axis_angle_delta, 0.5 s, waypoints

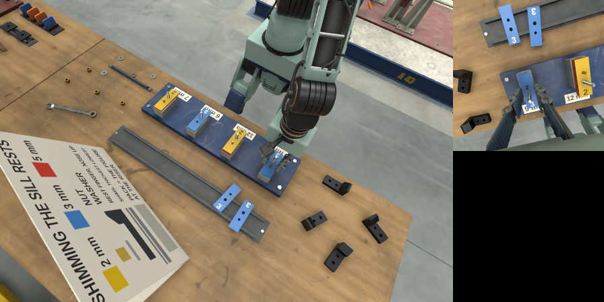R 405 183 72, 0 0 -100, 0 -100 0, 29. Base. Camera 752 194 689, -43 -20 -88, -55 83 8

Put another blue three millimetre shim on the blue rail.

position: 0.0 0.0 0.0; rotation: -0.75 0.66 0.03 0.6; gripper: 4.1
